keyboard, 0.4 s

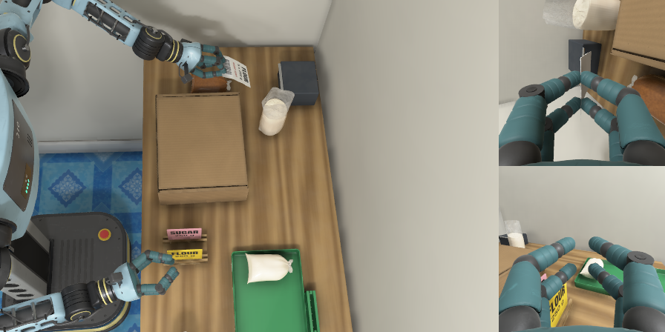R -75 1255 292, 92 -9 37, 37 -3 -93, 14, tips 18 -15 131, 19 16 131, -19 16 131, -19 -15 131. L 32 1276 869, 87 50 6, -49 87 -9, 0, tips 19 4 129, 19 -7 130, -19 -7 131, -19 5 130. Base. Camera 1465, 8 91 40, 100 -9 0

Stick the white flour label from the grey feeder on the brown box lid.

L> a31 s59 e2 j1
